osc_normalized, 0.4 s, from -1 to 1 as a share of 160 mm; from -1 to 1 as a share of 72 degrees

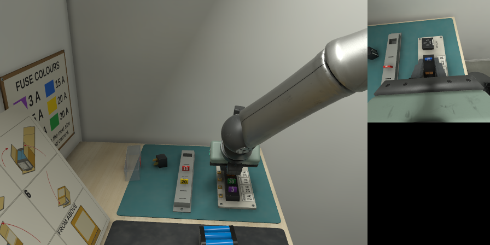R 531 -188 36, 1 -70 -72, -100 -1 0, 28. Camera 603 585 464, 6 -93 -37, -100 -7 1

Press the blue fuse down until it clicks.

[-0.003, -0.047, 0.070, 0.316, 0.010, -0.007, 0.49]
